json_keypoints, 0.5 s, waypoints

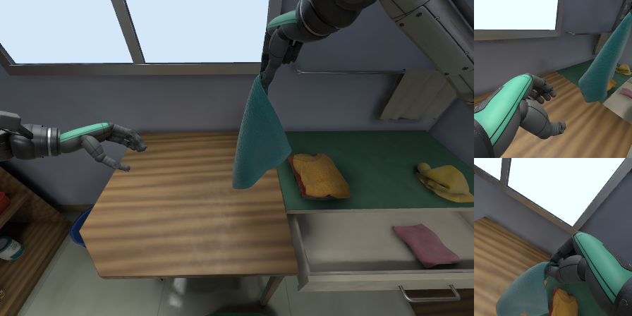R 497 -56 1221, 17 22 -96, 97 11 20, 0, tips 16 38 125, 16 54 126, 6 45 63, -10 43 56, -22 42 51. L 444 255 1051, -11 -71 -70, -93 32 -17, 50, tips 15 -14 124, 21 -79 125, 4 -80 125, -13 -80 122, -28 -81 109. Base. Head 0 41. Camera 109 0 1374, 71 0 -70, 0 -100 0
{"right": {"points": [476.8, -83.4, 1335.7, 487.6, -57.6, 1218.6, 507.1, -55.3, 1222.6], "thumb": [15.8, 38.4, 125.4], "index": [16.2, 54.0, 126.3], "middle": [6.5, 44.9, 62.6], "ring": [-10.1, 43.2, 55.8], "little": [-21.9, 42.0, 50.7]}, "left": {"points": [457.9, 340.0, 1135.0, 411.7, 266.1, 1045.4, 477.2, 243.7, 1057.6], "thumb": [14.9, -14.1, 124.2], "index": [20.8, -79.2, 125.1], "middle": [4.1, -79.6, 124.9], "ring": [-12.6, -79.8, 122.0], "little": [-27.7, -81.3, 109.5]}, "base": [0.0, 0.0, 0.000], "head": [-0.001, 0.720]}

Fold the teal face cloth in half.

{"right": {"points": [476.8, -83.4, 1335.8, 487.6, -57.6, 1218.7, 507.1, -55.4, 1222.7], "thumb": [19.8, 78.4, 104.0], "index": [24.8, 14.7, 103.7], "middle": [6.5, 44.9, 62.5], "ring": [-10.2, 43.5, 55.6], "little": [-21.5, 42.0, 50.7]}, "left": {"thumb": [14.7, -14.5, 124.0], "index": [20.8, -79.3, 125.1], "ring": [-12.6, -80.0, 122.0], "little": [-27.7, -81.4, 109.5]}, "base": [0.0, 0.1, 0.000], "head": [-0.002, 0.720]}
